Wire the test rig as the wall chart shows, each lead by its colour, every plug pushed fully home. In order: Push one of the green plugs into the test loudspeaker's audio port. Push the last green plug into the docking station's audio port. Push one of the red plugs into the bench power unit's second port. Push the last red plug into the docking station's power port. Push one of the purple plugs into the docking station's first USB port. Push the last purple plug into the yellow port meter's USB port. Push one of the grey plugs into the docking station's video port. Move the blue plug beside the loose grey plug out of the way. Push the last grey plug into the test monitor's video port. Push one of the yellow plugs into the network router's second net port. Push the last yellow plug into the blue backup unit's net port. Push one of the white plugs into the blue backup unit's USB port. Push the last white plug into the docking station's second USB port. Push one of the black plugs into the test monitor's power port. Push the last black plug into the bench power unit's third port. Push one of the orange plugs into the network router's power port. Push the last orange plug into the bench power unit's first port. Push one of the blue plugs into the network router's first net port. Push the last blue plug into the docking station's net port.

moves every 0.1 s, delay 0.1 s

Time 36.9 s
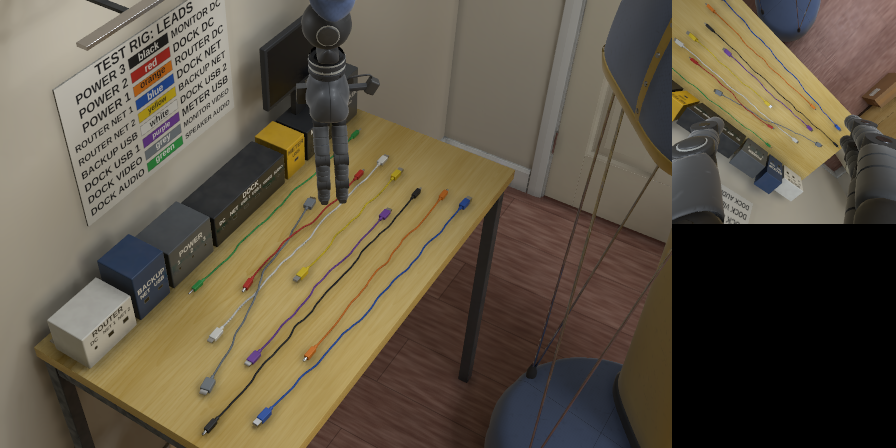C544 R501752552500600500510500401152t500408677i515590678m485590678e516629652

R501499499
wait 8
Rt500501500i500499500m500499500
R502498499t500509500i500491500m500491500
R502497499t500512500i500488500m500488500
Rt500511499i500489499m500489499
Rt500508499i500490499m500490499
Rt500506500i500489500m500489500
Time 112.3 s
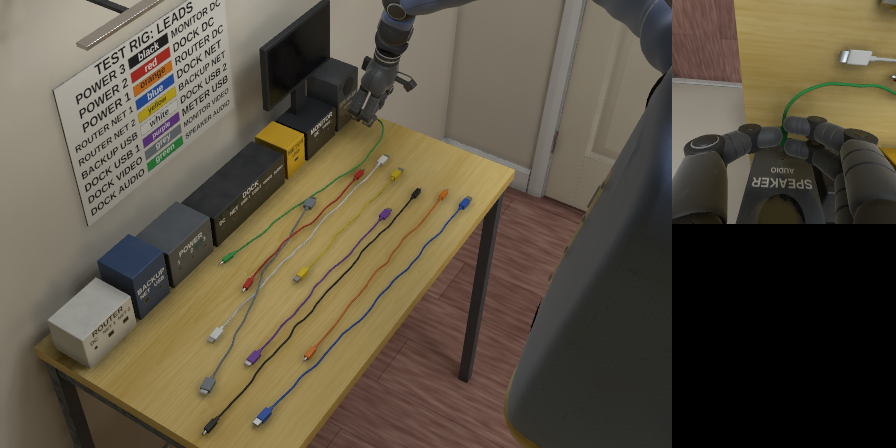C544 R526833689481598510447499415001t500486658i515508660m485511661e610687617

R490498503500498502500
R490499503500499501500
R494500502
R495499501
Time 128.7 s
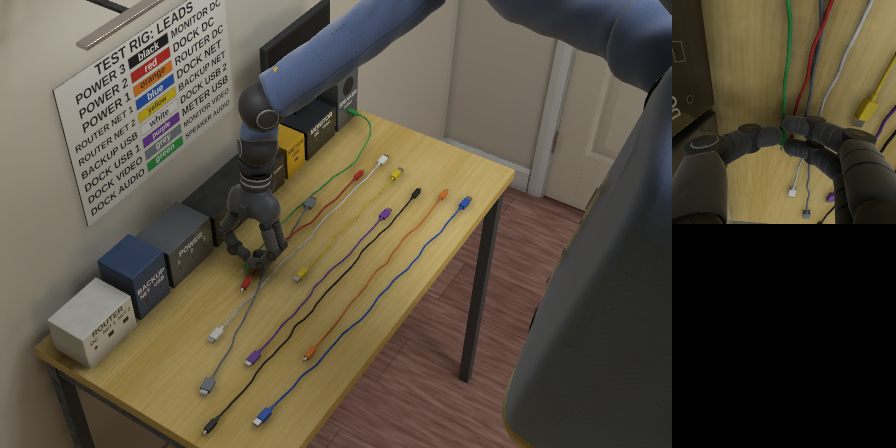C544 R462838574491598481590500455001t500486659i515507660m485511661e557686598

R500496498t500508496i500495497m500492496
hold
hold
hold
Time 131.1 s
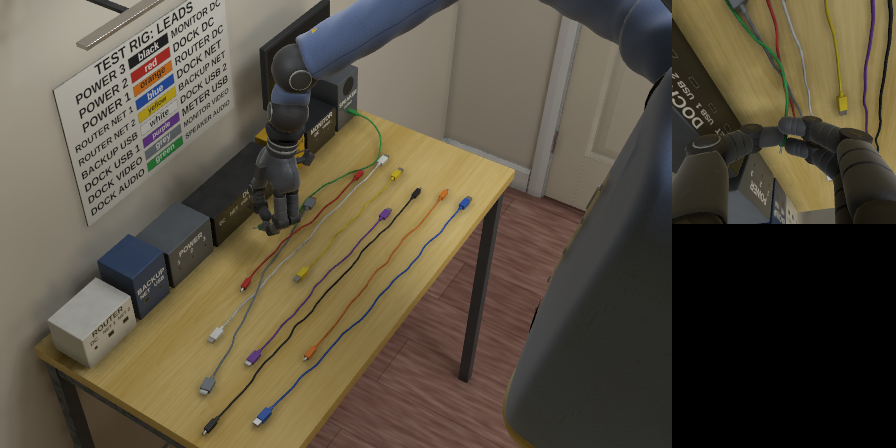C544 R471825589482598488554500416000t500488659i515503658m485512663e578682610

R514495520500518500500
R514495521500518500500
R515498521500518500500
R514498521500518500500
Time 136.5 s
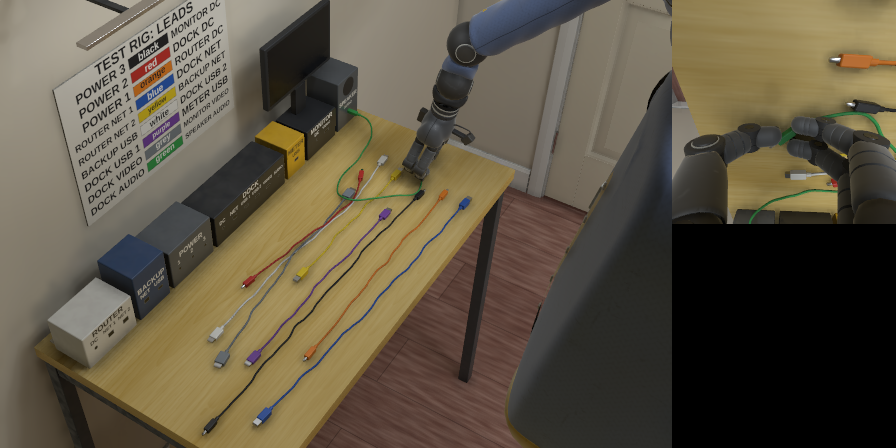C544 R556843653483598512445500416008t500486659i515517660m485514660e650686617

Ri500495500
Ri500495499m500501499
Ri500495500
Ri500495500
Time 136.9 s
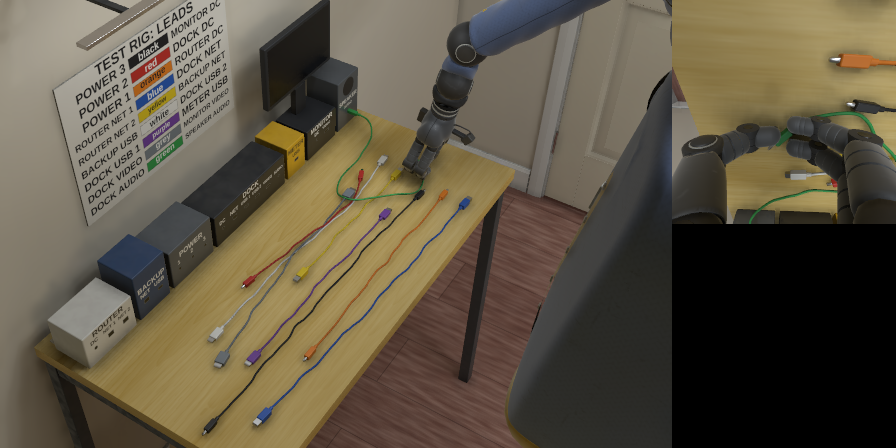C544 R556843653483598512445500416006t500484659i515512660m485514660e650686617

Ri500495500
Ri500495500
Rt500501500i500500499
Rt500504498i500499499m500498499
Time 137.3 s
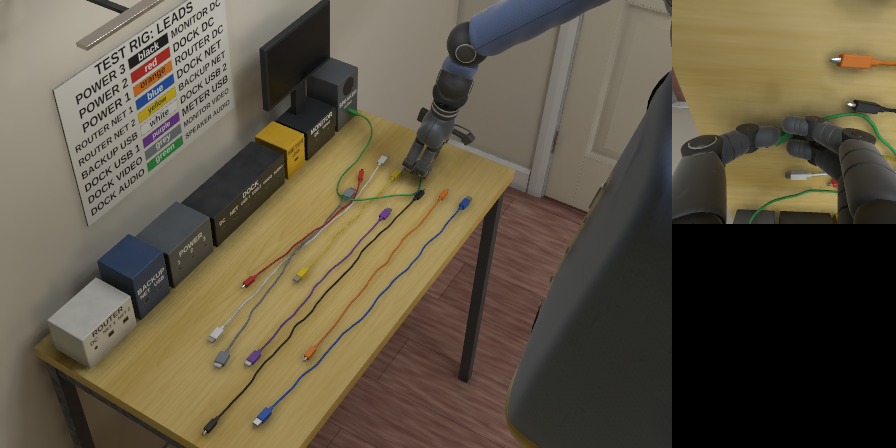C544 R556843653483598512445500416004t500484659i515506660m485514660e650686617

Rt500504499i500501500m500497500
Rt500501500m500500501
Rt500502499i500499499m500498499
Rt500504498i500496498m500496497
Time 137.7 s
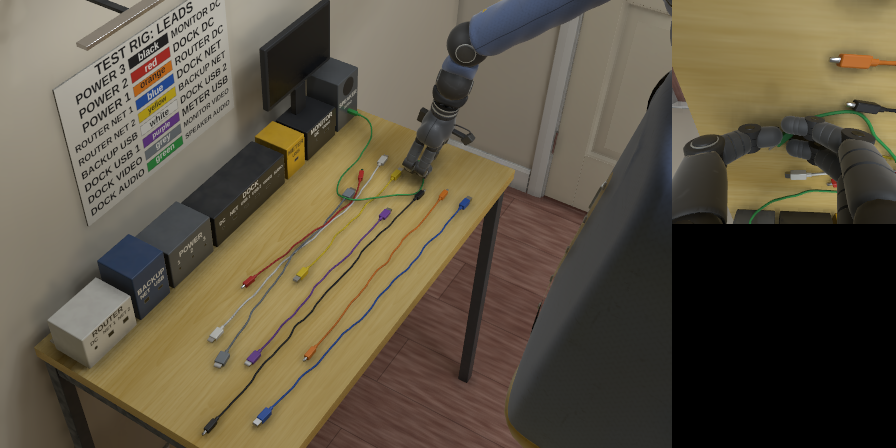C544 R556843653483598512445500416001t500486658i515506660m485514660e650686617

Rt500505497m500495497
hold
R500495499t500505497i500497499m500494497
R500492499m500493497
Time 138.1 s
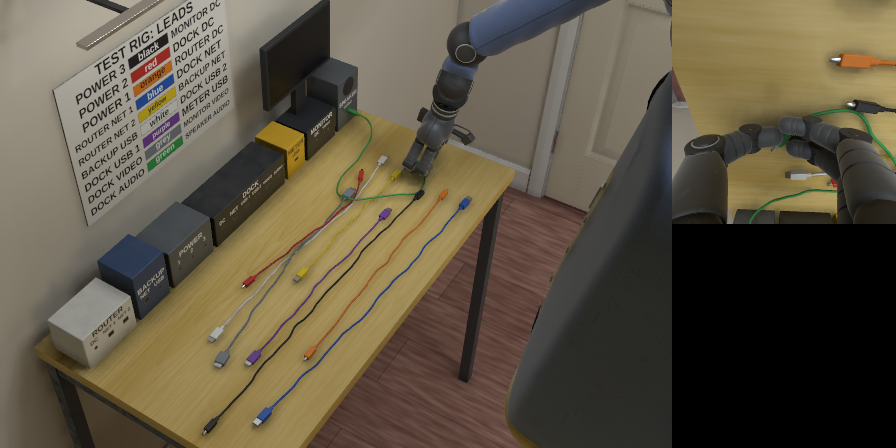C544 R556843653483598512445500416000t500487658i515503658m485514660e650686617

R501488498t500505498
R501486498
R500484499i500498499
R499485499t500505498m500492496
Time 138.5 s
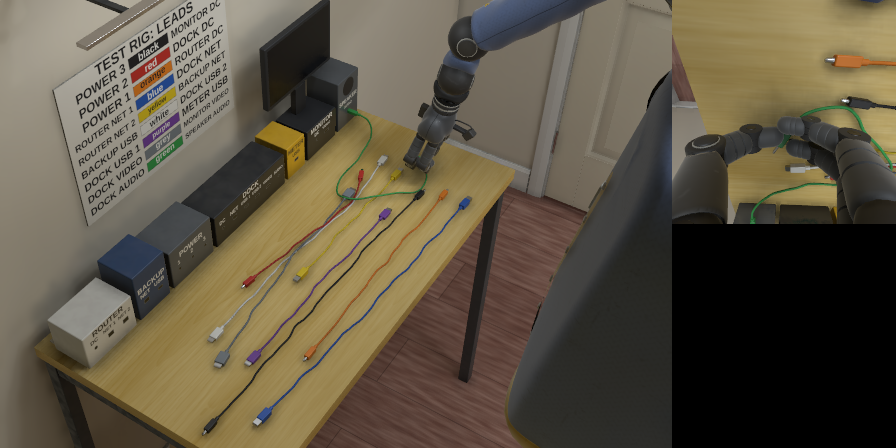C544 R557839653483598512445500416000t500488658i515502658m485514660e652684617

R500491499
hold
hold
hold
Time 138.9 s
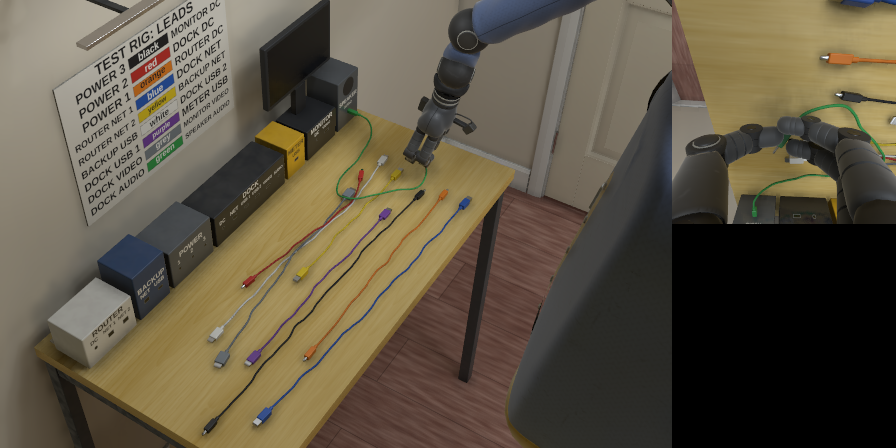C544 R556835653483598512445500416000t500488659i515501658m485514660e653683617

hold
hold
hold
hold
hold
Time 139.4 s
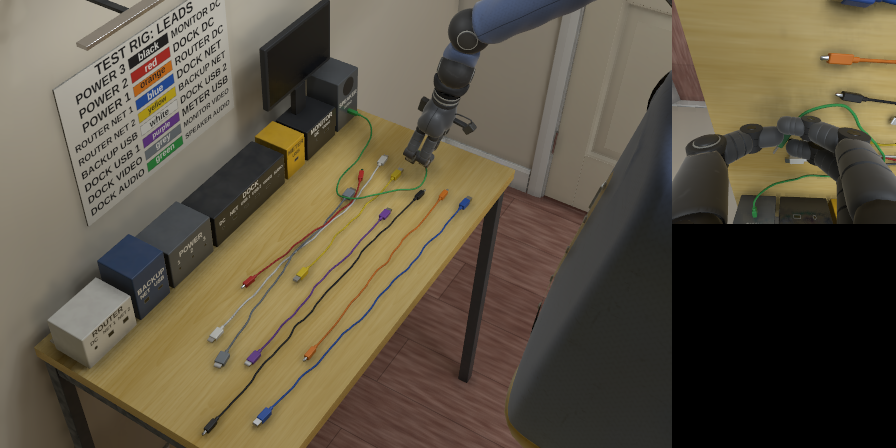C544 R556835653483598512445500416000t500488659i515501658m485513660e653683617

hold
hold
hold
R503507503
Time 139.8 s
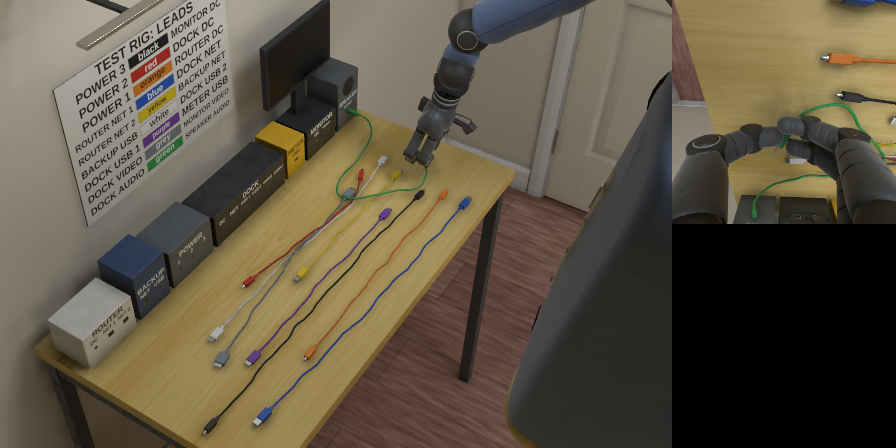C544 R556835653483598512445500416000t500488659i515501658m485513660e653683617

R505516506
R504516504
R501510501t500504498m500494497
R500504498t500501499i500499500m500498499
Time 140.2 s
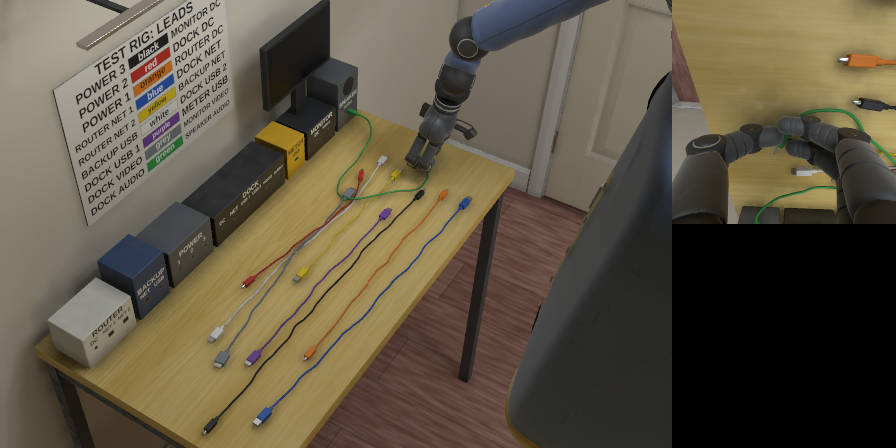C544 R558842656483598511445500416000t500488659i515501658m485513660e651685617

R501499498500500500500t500499500i500501500m500501500
Rt500498500i500502500m500503500
R500498499t500496500i500504500m500504500
Rt500495500i500505500m500505500
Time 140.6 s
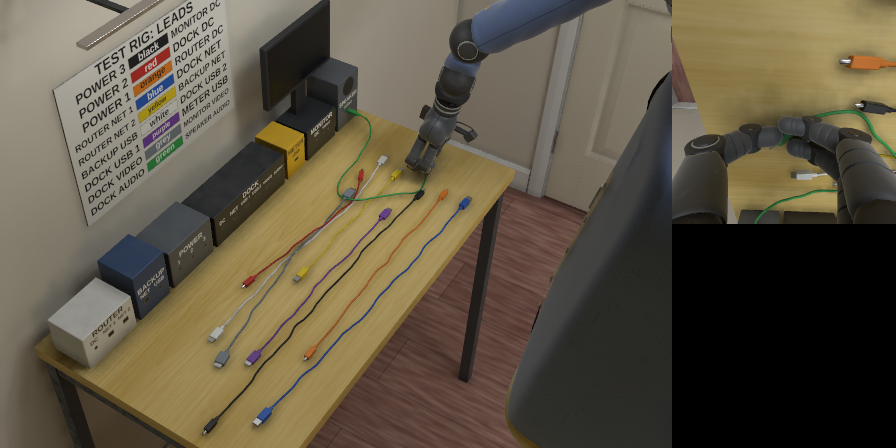C544 R558843655483598511445500416000t500486659i515503658m485515660e651686617

Rt500489500i500517501m500511500
Rt500491500i500517501m500507499
Rm500503500
Ri500507501
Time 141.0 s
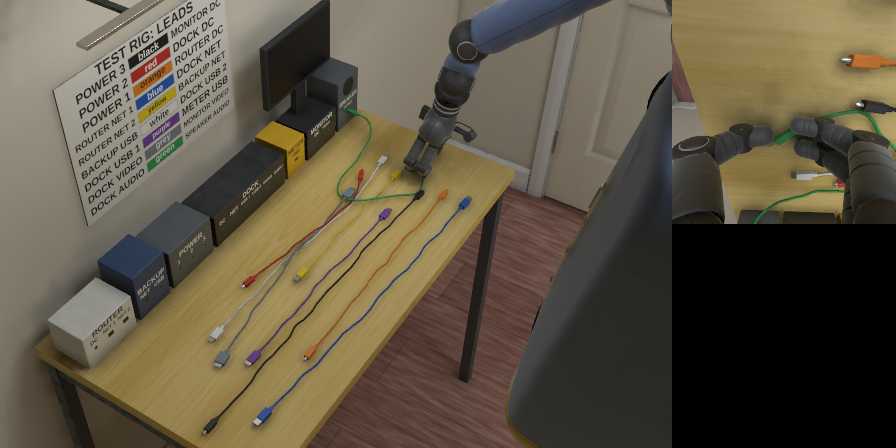C544 R558843655483598511445500416023t500476659i515518659m485524660e650686617

hold
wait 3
R501497499
R501493499
R500487498
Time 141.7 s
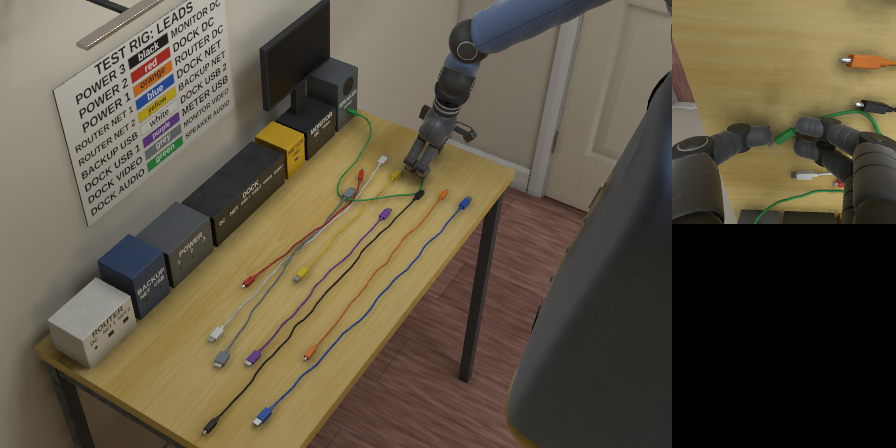C544 R558843656483598511445500416026t500475659i515523660m485523660e651686617

R500482498e502493501
R500480498e502491501
R500480499
R500482499
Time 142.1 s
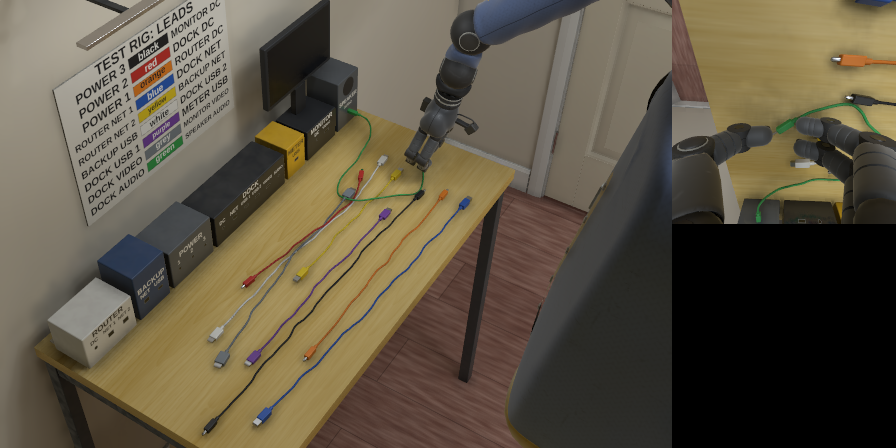C544 R558836655483598512445500416026t500475659i515523660m485523660e653682617

R500488499
hold
hold
hold
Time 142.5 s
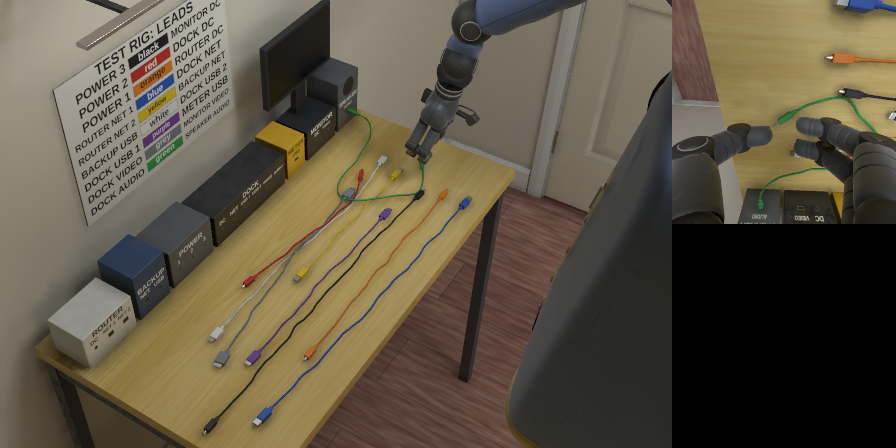C544 R558831656483598511445500416026t500475659i515523660m485523660e655680617

R500499498
R500500498
hold
R500499499
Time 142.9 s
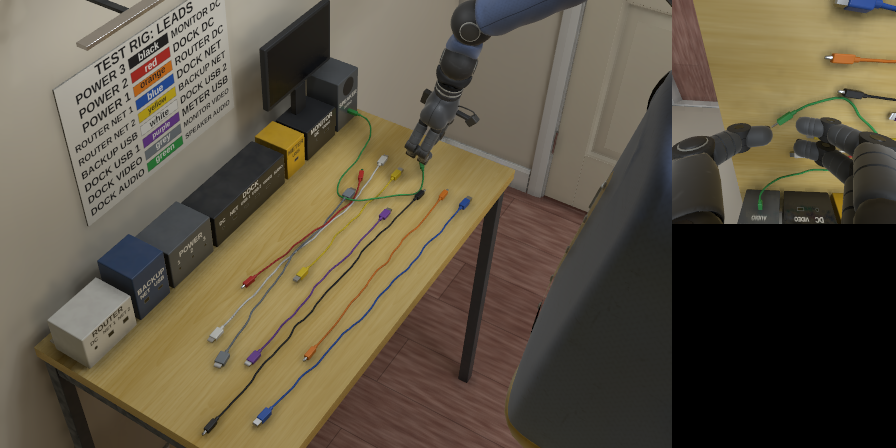C544 R558832655483598511445500416026t500475659i515523660m485523660e655681617

hold
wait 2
R500497499500494501500
R499497499500487501500
R499496500500484500500
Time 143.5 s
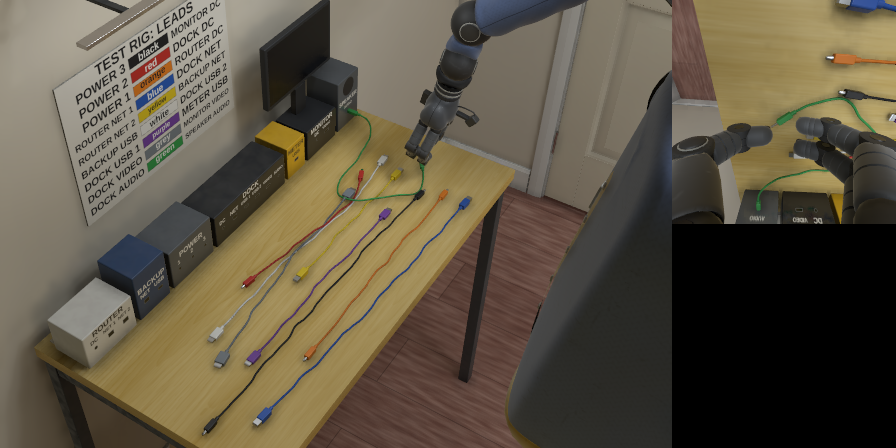C544 R557832655482598510448500414026t500475659i515523660m485523660e655681617

R498496500500483500500
R498496499500484500500
R499496499501484500500
R499496500501484500500
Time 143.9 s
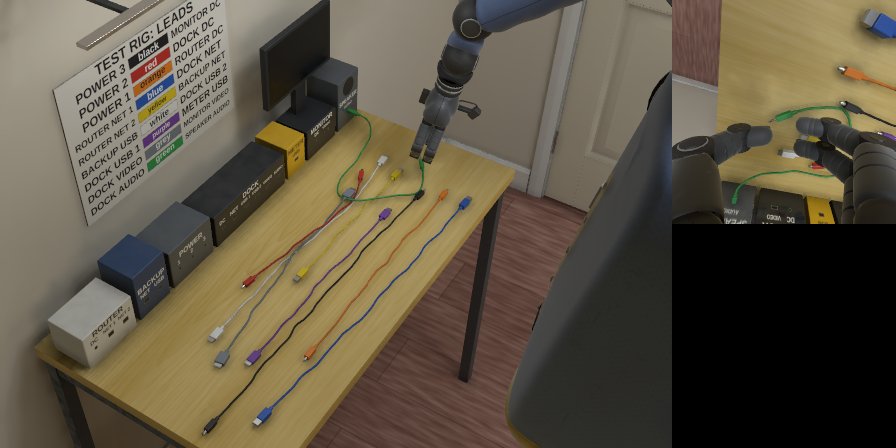C544 R557831656480598505471499404026t500475659i515523660m485523660e654680617

R499496501500484500500
R499497500500484500500e489497502
R499497499500485500500
R499497500500488500500
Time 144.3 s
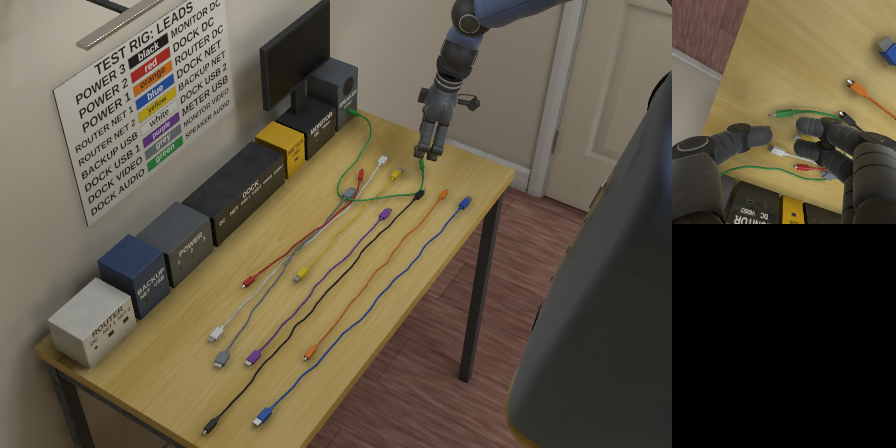C544 R556831656479598501496500400026t500475659i515523660m485523660e653679617

R500498499500492500500
R501498498500496500500
hold
hold
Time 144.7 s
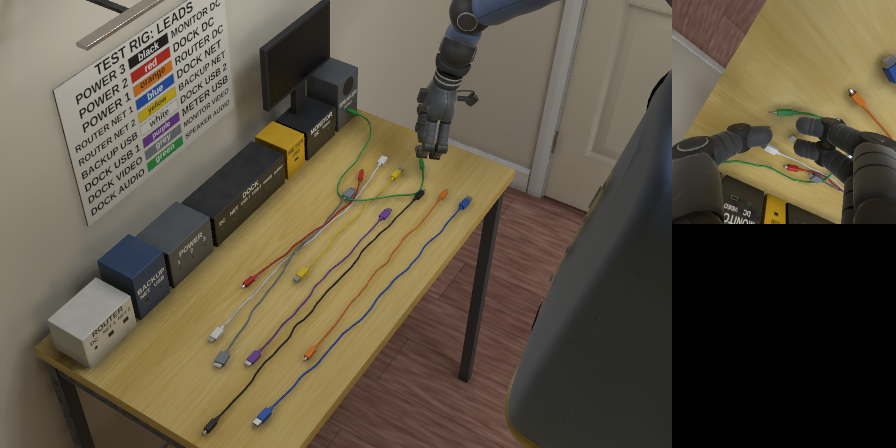C544 R556830656479598498509500400026t500475659i515523660m485523660e651678618

R500498499
hold
hold
R498506507501499495500
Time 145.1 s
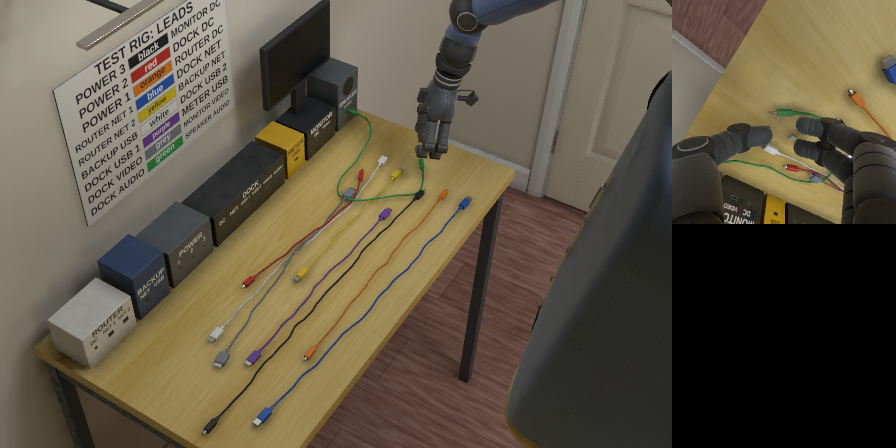C544 R556830656479598498509500400026t500475659i515523660m485523660e651678618

R496515514502498489500
R494520514502498486500
R496520511502499486500
R498516505502499491500
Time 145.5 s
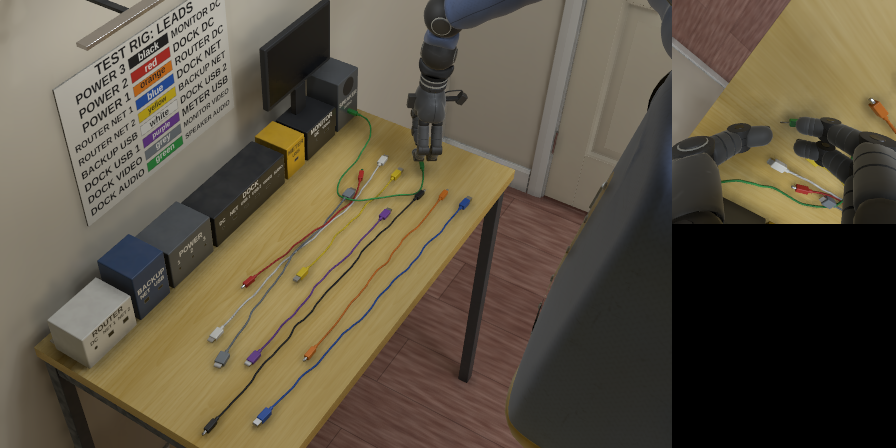C544 R555838662494600498512499401026t500475659i515523660m485523660e636681619

R501511500
R502506499
R502502499
R505500499
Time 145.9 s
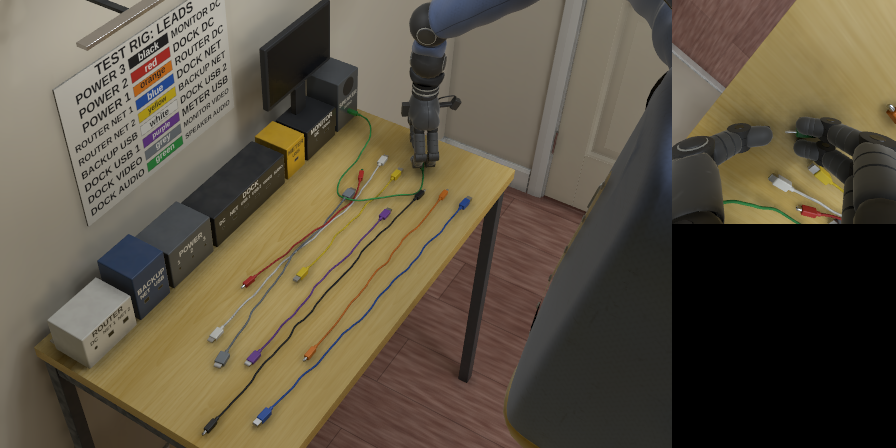C544 R555843663500600499513500401026t500475659i515523660m485523660e627685619

R508499500
R510499500
R511498500
R511498500
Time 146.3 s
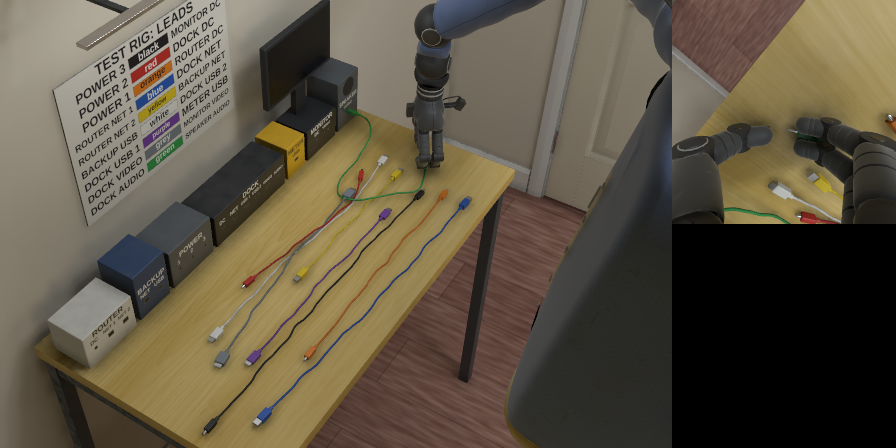C544 R558843663500600500513500401026t500475659i515523660m485523660e629685619

R510497500
R505495499
R500492499
R497487498
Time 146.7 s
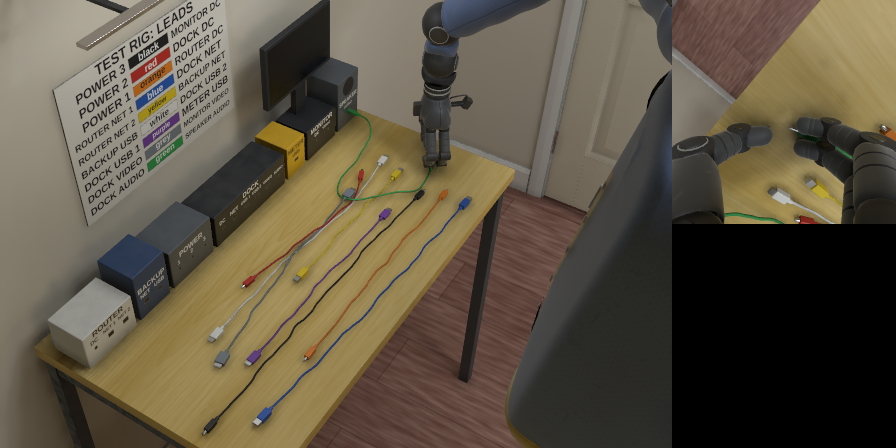C544 R561842664500600500513500401026t500475659i515523660m485523660e632684619

R498484498
R500488498
R500494499
hold
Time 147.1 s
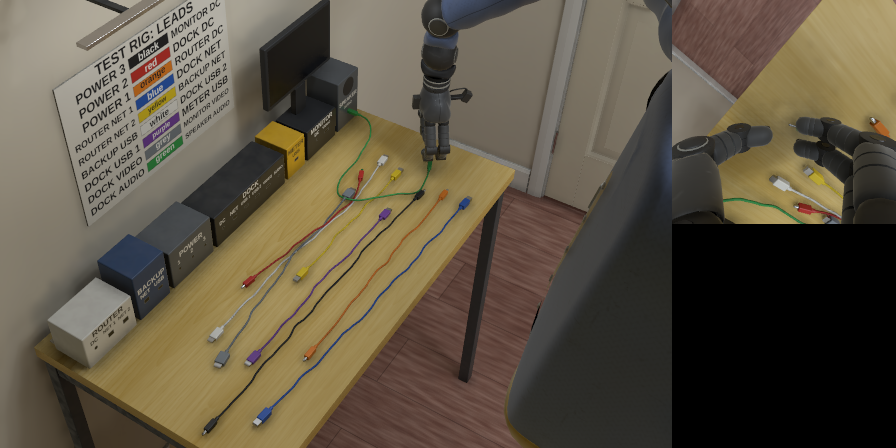C544 R561838663500600500513500401026t500475659i515523660m485523660e634682619

hold
R501495498500508501500e499500500
R501491498500515502500
R501488498500517503500
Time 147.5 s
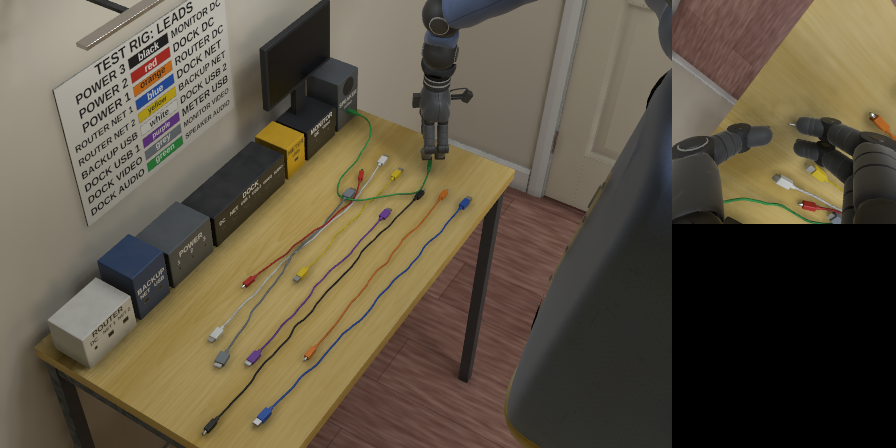C544 R560837664499600500504500400026t500475659i515523660m485523660e635681619

R501487497500518503500
R501487497500518502500
R501487497500518502500
R500487497500518502500
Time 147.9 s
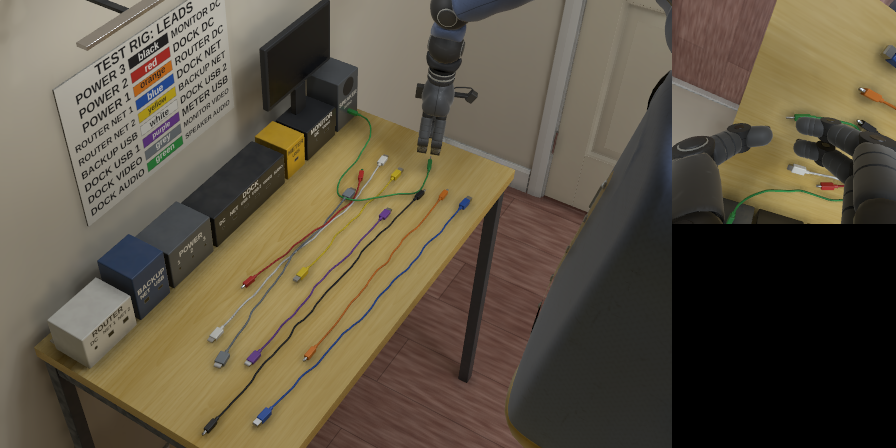C544 R561832663495600501477500403026t500475659i515523660m485523660e641680619

R500487497501517502500
R501487496501517502500
R500487495501517503500
R501488494501518502500
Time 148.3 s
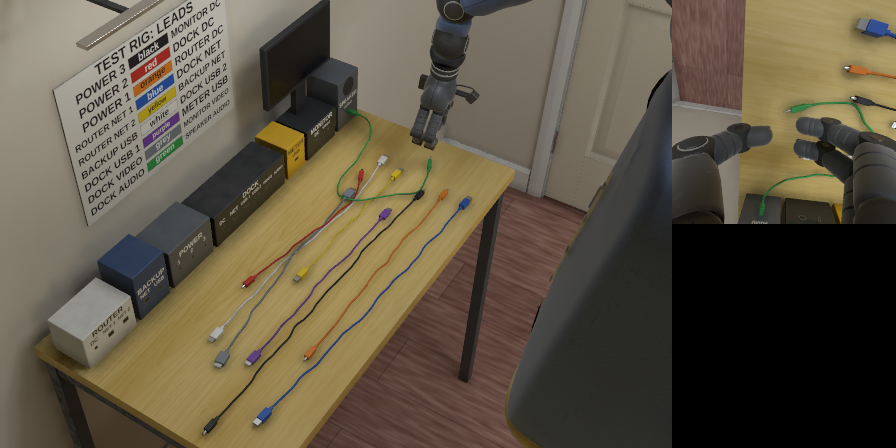C544 R561827662493600504452500412026t500475659i515523660m485523660e648679618

R501489493501518502500e505498500
R501493491501517502500
R501496489501517502500
R501500488501517502500
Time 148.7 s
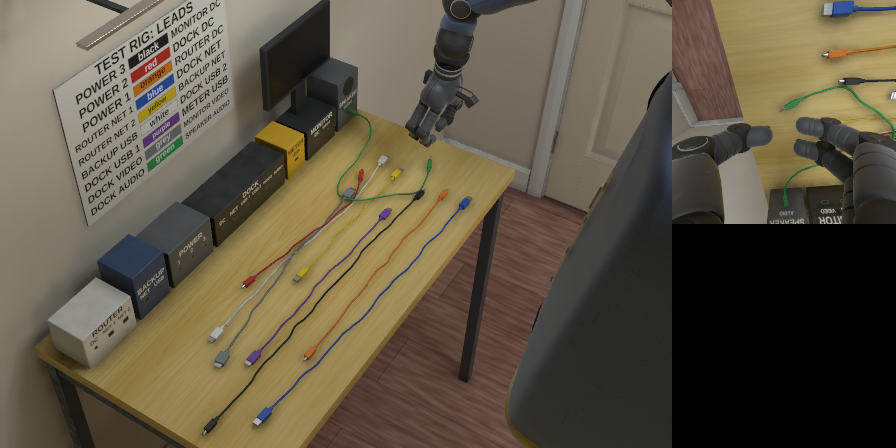C544 R561824659491599508430500429026t500475659i515523660m485523660e653678617

R501504490502518502500
R501508492502518501500
R500509494502517501500
R500509494502517501500
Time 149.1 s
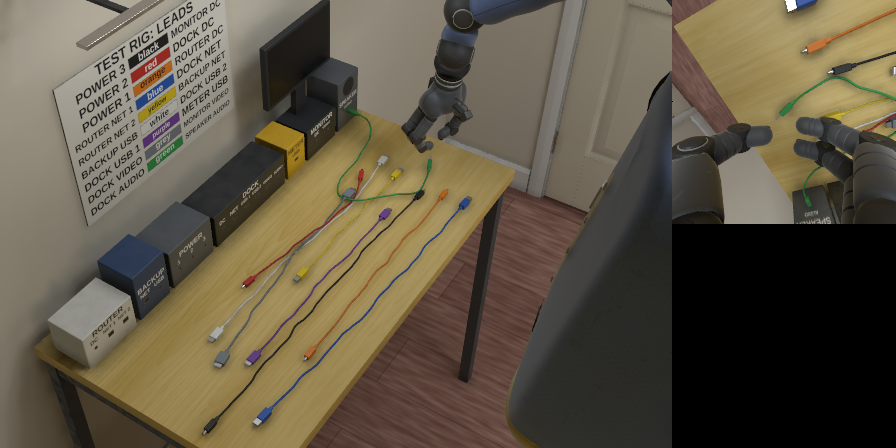C544 R561827656492599513413500451026t500475659i515523660m485523660e655680617

R500508495502517501500
R500507496502517501500e490505501
R501506497502517501500e490505501
R500503498502514501500
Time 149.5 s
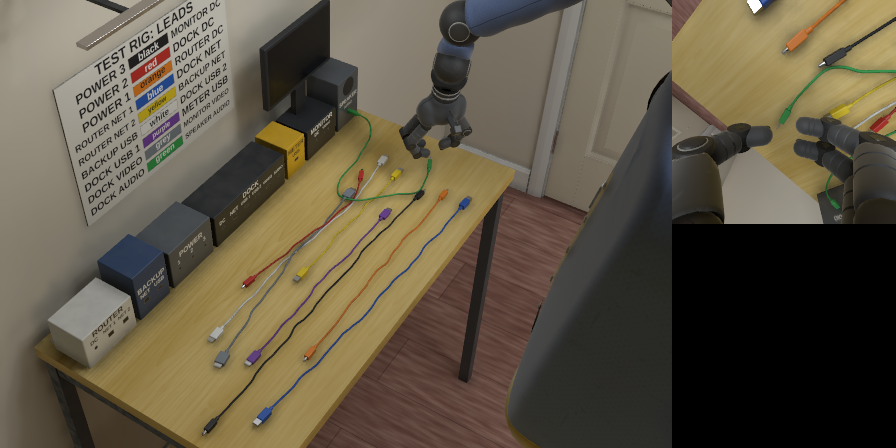C544 R561831655495598518403500475026t500475659i515523660m485523660e652683617

R501502498502510500500
R500499499501505500500
hold
hold
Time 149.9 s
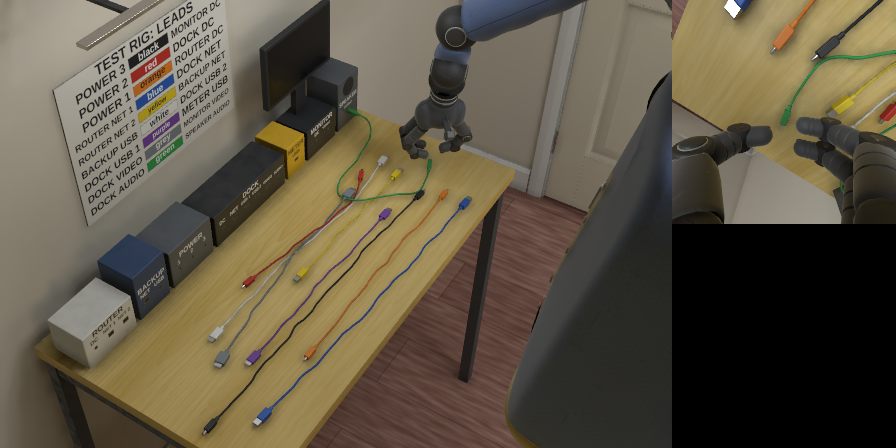C544 R561832655497598520401499488026t500475659i515523660m485523660e651684617

R500498498
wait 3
R500498498
hold
hold
R500498499
R499502499500504500500
R498509498500512500500
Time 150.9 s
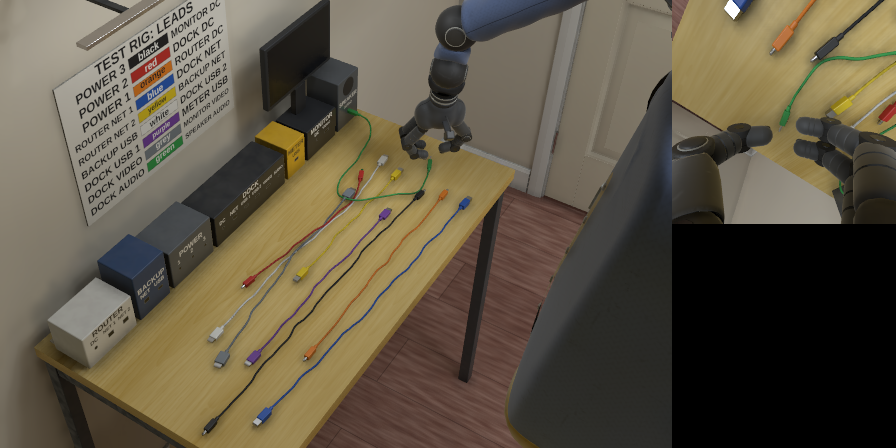C544 R561832654497598520401499487026t500475659i515523660m485523660e651684617

R497513497500517499500
R498515498501518499500
R499514498501514500500
R501513498
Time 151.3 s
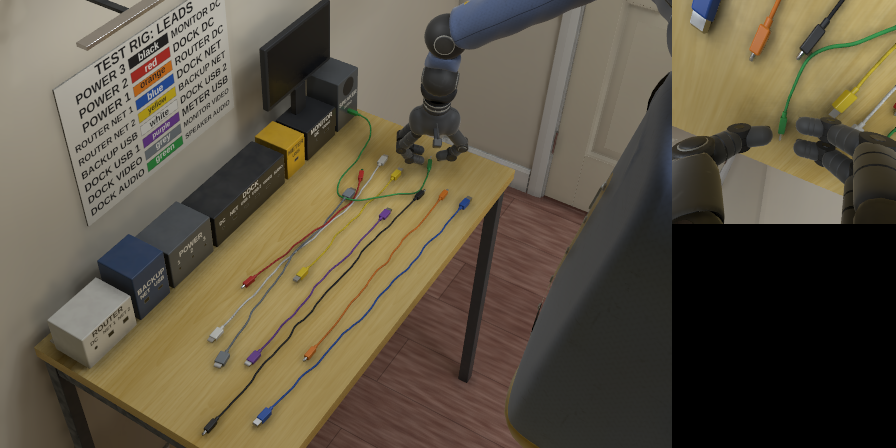C544 R560838654502598521400500510026t500475659i515523660m485523660e644689617

R500510498
R500508498500500500500
R501504499
hold
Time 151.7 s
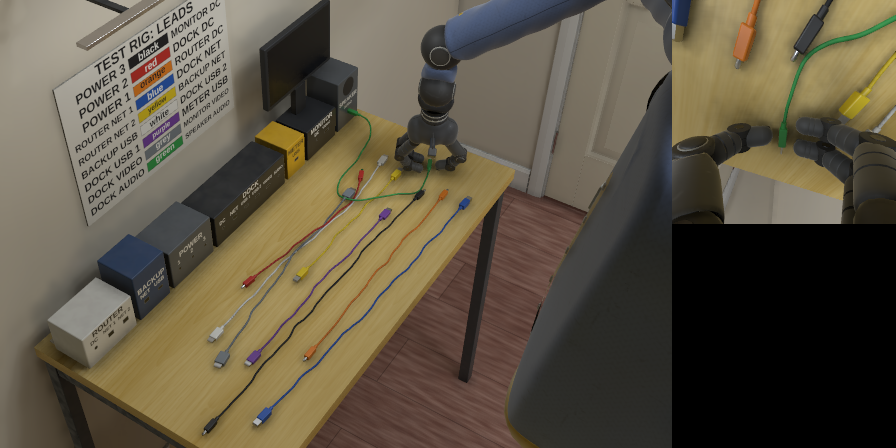C544 R560843654503598521401500515025t500475659i515522659m485523660e642692617

Ri500501502
hold
Ri500502503
R501499499
R501497500501501499500
R501497500t500506500i500497502m500495500
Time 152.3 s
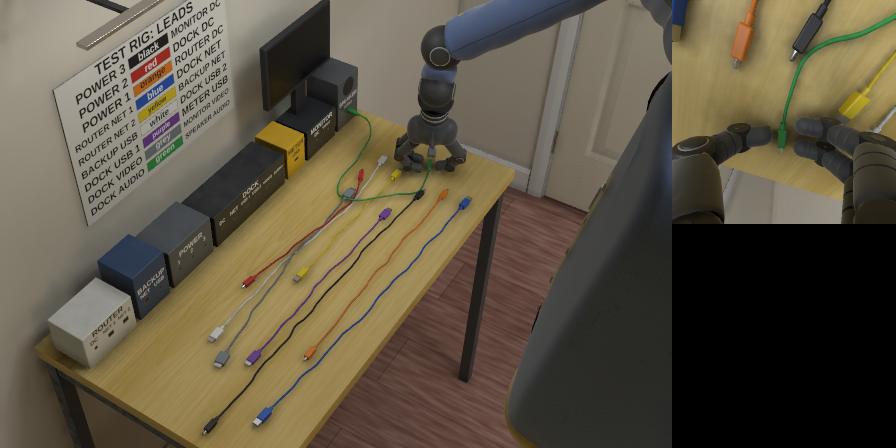C544 R560844654503598520401500516025t500475659i515522659m485523660e642692617

Ri500496501
R501498499500500500500i500495500m500495500
Rt500503500i500495500m500495500
R501498499t500503500i500495500m500495500
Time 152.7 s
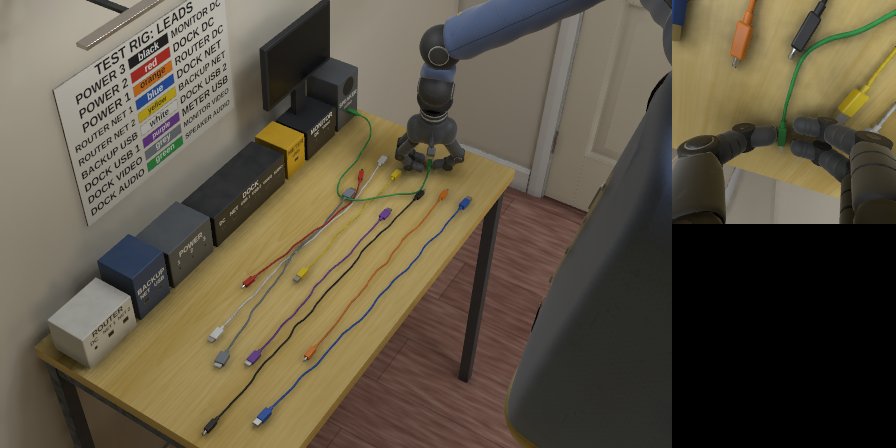C544 R560843654503598521401500517016t500480659i515519660m485518660e642692617

Rt500503500i500495500m500495500
Rt500504500i500495500m500495500
Rt500504500i500495500m500495500
Rt500504500i500495500m500494500
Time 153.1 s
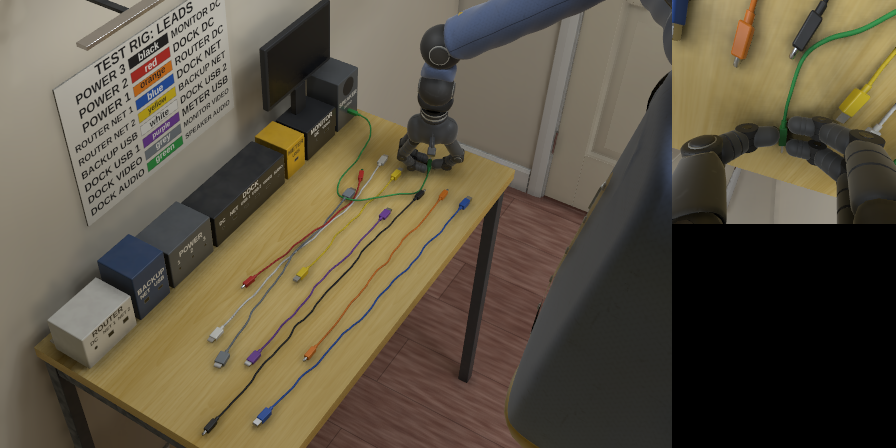C544 R560843654503598521401500517007t500484659i515513660m485513660e642692617

Rt500499499i500495500m500499499
Rt500499499i500495500m500500499
Ri500494499
Rt500502499i500499499m500499499
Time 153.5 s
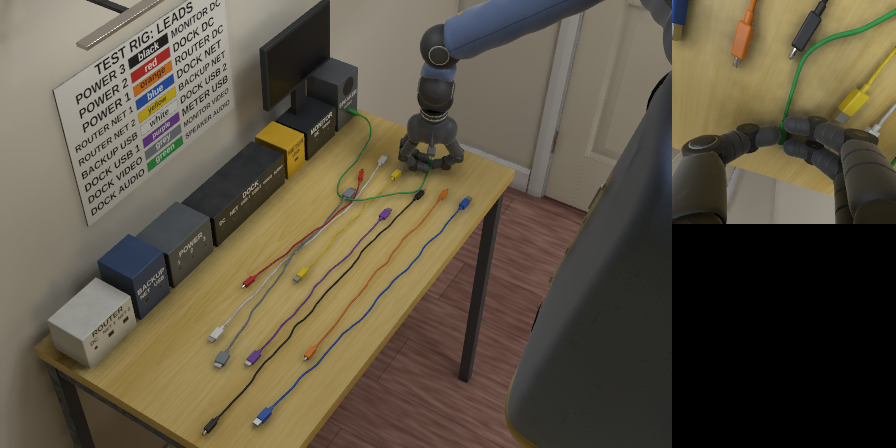C544 R560843654503598521401500516003t500484659i515508661m485510660e642692617

Rt500504499i500499499m500497499
Rt500505498i500498498
hold
R500497499m500496498
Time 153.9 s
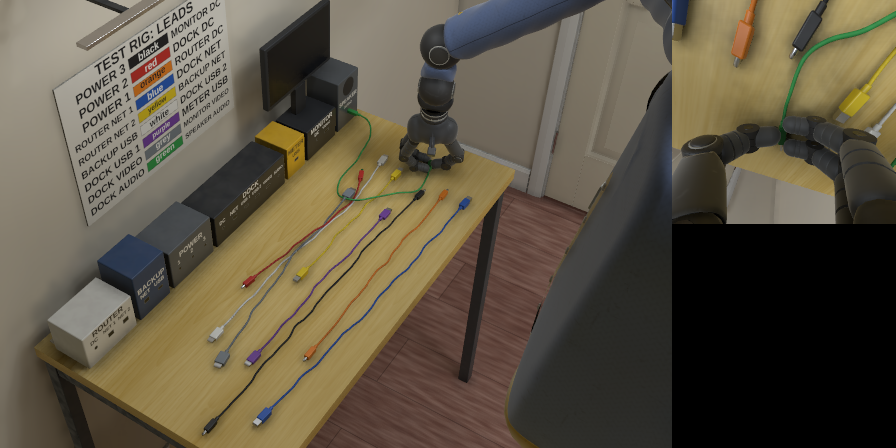C544 R560843654503598521401500516002t500485659i515508660m485510660e642692617

R500494499
R500490499
R501487498e500494501
R501485498t500505498i500496498m500495498
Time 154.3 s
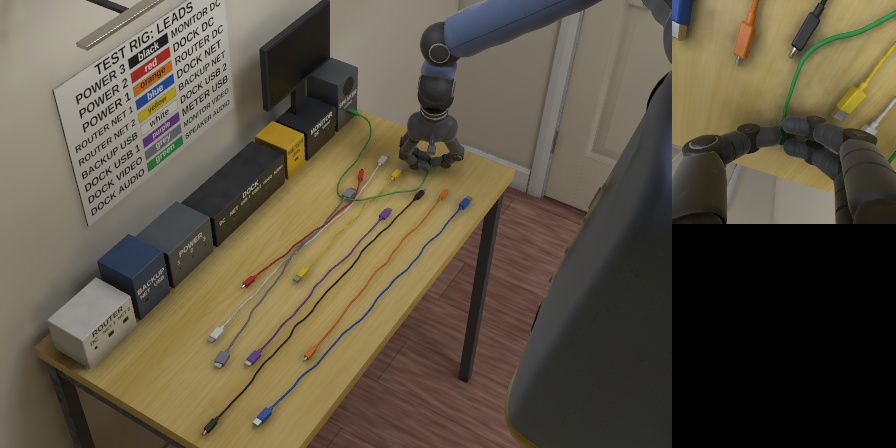C544 R560841655503598521401500516001t500485658i515508660m485511661e642691617

R499484499
R499488499
hold
hold
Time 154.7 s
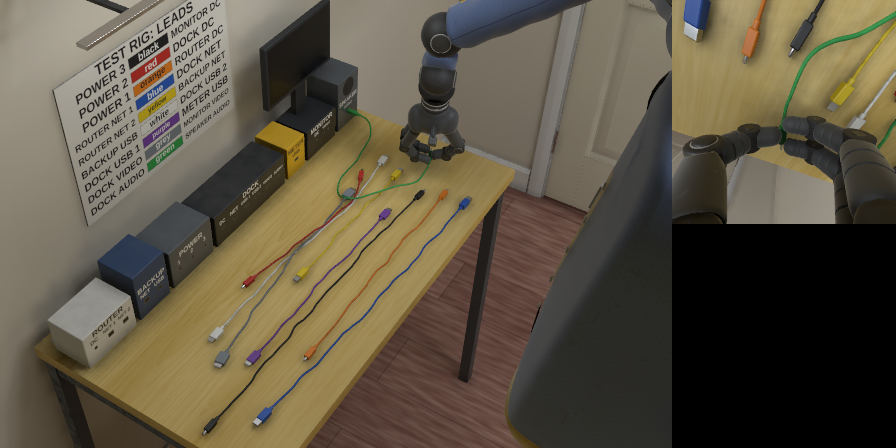C544 R560836654503598521401500516001t500486659i515508660m485511661e644688617

hold
hold
R490486492500492500500
R479475485500484500500
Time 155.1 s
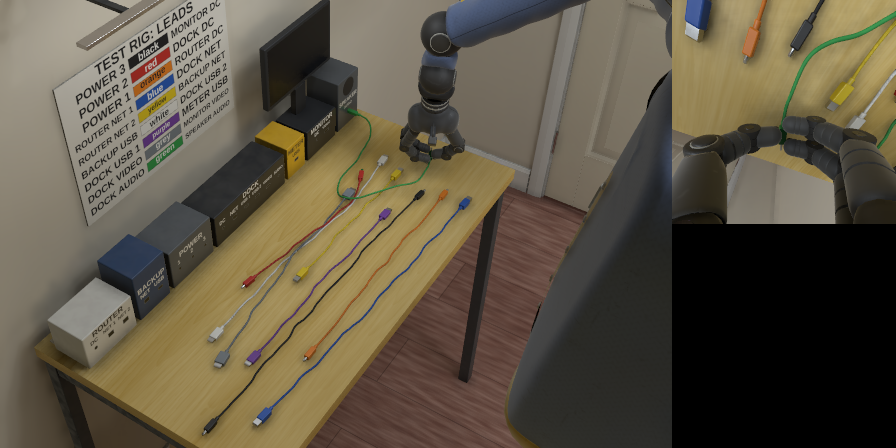C544 R560836655503598521401500516001t500486659i515507660m485511661e644688617

R469474480500481500500t500505497i500495498m500494497
R462479476500481500500t500506496m500493496e484496502
R458484474500481501500t500507496i500494497e477497502
R457488474500481501500m500492496e474498502
